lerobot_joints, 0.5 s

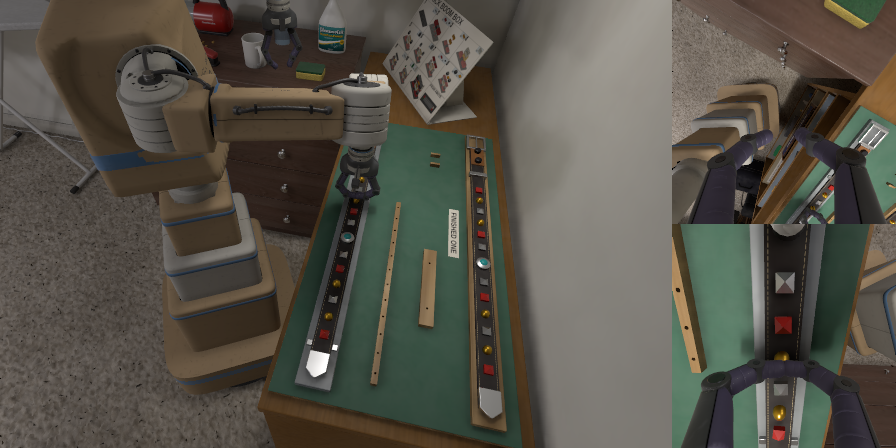R joints 91 16 -111 88 -69 0 11, 399 -169 37, 1 0 -100, -87 49 -1, 0, tips 0 -5 127, 0 5 129. L joints 128 35 -115 130 -69 21 3, 306 237 214, 0 0 -100, 100 1 0, 25, tips 0 21 146, 0 -20 147. Torso joints 515. Base. Camera 102 -813 757, 23 61 -76, 95 -31 4
{"right_j1.pos": 90.5, "right_j2.pos": 16.0, "right_j3.pos": -111.2, "right_j4.pos": 87.9, "right_j5.pos": -68.6, "right_j6.pos": -0.3, "right_j7.pos": 11.5, "right_grip.pos": 0, "right_thumb_x.pos": 0.0, "right_thumb_y.pos": -5.5, "right_thumb_z.pos": 127.5, "right_index_x.pos": 0.0, "right_index_y.pos": 4.7, "right_index_z.pos": 128.8, "left_j1.pos": 127.8, "left_j2.pos": 34.5, "left_j3.pos": -114.6, "left_j4.pos": 129.6, "left_j5.pos": -69.0, "left_j6.pos": 21.2, "left_j7.pos": 3.0, "left_grip.pos": 20, "left_thumb_x.pos": 0.0, "left_thumb_y.pos": 21.2, "left_thumb_z.pos": 146.3, "left_index_x.pos": 0.0, "left_index_y.pos": -20.5, "left_index_z.pos": 146.7, "t1.pos": 514.9, "forward.pos": 0.0, "left.pos": 0.0, "turn_left.pos": 0.0}

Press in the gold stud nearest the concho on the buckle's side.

{"right_j1.pos": 91.7, "right_j2.pos": 16.6, "right_j3.pos": -110.4, "right_j4.pos": 89.2, "right_j5.pos": -69.8, "right_j6.pos": 0.6, "right_j7.pos": 12.1, "right_grip.pos": 0, "right_thumb_x.pos": 0.0, "right_thumb_y.pos": 13.6, "right_thumb_z.pos": 113.3, "right_index_x.pos": 0.0, "right_index_y.pos": -26.7, "right_index_z.pos": 101.4, "left_j1.pos": 127.9, "left_j2.pos": 34.6, "left_j3.pos": -114.5, "left_j4.pos": 129.7, "left_j5.pos": -69.1, "left_j6.pos": 21.3, "left_j7.pos": 3.0, "left_grip.pos": 20, "left_thumb_x.pos": 0.0, "left_thumb_y.pos": 21.3, "left_thumb_z.pos": 146.3, "left_index_x.pos": 0.0, "left_index_y.pos": -20.4, "left_index_z.pos": 147.0, "t1.pos": 514.1, "forward.pos": 0.0, "left.pos": 0.0, "turn_left.pos": 0.0}
